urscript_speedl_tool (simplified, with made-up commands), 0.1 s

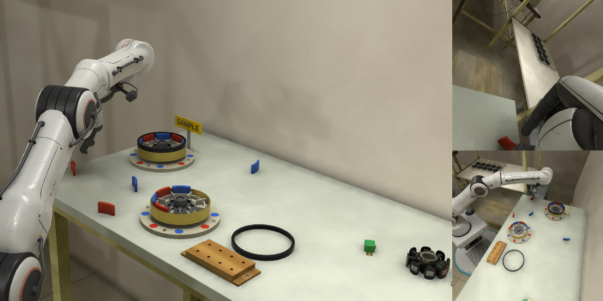R -373 615 1517, -12 98 15, -96 -8 -26, 4, tips 21 48 176, 22 85 178, 9 62 105, -14 58 93, -31 55 85. Base. Camera 1544, 1 37 93, 100 -4 0

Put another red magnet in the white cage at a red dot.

speedl(in_tool([-0.033, 0.018, 0.065, 0.00, -0.05, -0.05]), a=5)
rq_move(248)
set_thumb([0.000, 0.000, 0.000])
set_index([0.000, 0.000, 0.000])
set_middle([0.000, 0.000, 0.000])
set_ring([0.000, 0.000, 0.000])
set_little([0.000, 0.000, 0.000])
set_base([0.000, 0.000, 0.00])
